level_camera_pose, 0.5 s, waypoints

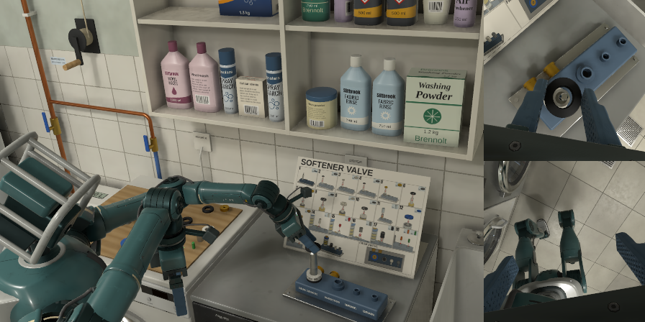R -196 747 911, 0 100 0, 20 0 -98, 110. L 118 919 1281, 57 82 3, 5 0 -100, 39. Base. Camera 1092, -4 45 89, 100 9 0
R451687478500600500520500402110 L529730570557582503505500400039 B500500500

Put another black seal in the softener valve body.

L529740570557582503505500400035
